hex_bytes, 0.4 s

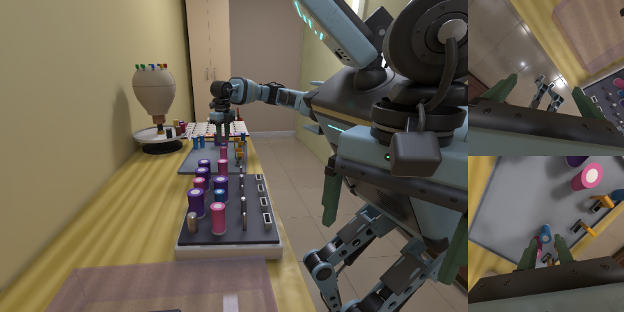R -54 319 991, 0 100 0, 68 0 73, 34. L 165 194 217, 0 100 0, -69 0 73, 110. Base. Camera 414, -1 38 93, 100 2 0

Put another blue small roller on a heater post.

7FF7FC818800800800B00800800800800800800000800800800
